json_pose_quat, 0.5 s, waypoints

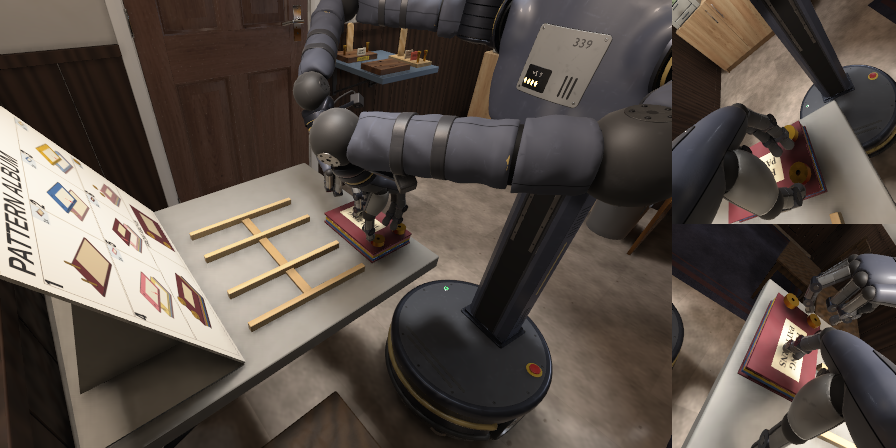R 454 -155 36, 2 5 -100, -4 100 5, 96, tips 15 -12 123, 24 106 124, 6 106 125, -10 41 66, -21 39 60. L 467 -8 63, 0 1 -100, 97 24 0, 38, tips 16 -20 124, 24 -73 126, 6 -73 125, -10 -40 63, -22 -39 57. Base. Camera 800 366 451, -42 -67 -61, -86 51 4
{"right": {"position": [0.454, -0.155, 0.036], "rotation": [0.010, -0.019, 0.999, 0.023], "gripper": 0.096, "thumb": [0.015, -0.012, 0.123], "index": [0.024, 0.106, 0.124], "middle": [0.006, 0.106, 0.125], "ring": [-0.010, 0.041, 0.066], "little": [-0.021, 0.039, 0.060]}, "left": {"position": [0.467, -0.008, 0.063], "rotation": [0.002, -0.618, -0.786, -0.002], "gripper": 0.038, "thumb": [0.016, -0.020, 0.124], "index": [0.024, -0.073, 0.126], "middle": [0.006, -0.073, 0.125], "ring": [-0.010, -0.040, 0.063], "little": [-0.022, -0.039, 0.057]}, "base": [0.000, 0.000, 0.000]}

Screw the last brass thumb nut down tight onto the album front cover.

{"right": {"position": [0.453, -0.158, 0.023], "rotation": [-0.001, -0.019, 1.000, 0.004], "thumb": [0.015, -0.011, 0.124], "index": [0.024, 0.105, 0.125], "middle": [0.005, 0.098, 0.129], "little": [-0.021, 0.039, 0.059]}, "left": {"position": [0.454, -0.010, 0.065], "rotation": [0.001, -0.201, -0.980, -0.004], "gripper": 0.039, "thumb": [0.016, -0.019, 0.124], "index": [0.024, -0.074, 0.126], "middle": [0.006, -0.073, 0.124], "ring": [-0.010, -0.040, 0.066], "little": [-0.022, -0.040, 0.058]}}
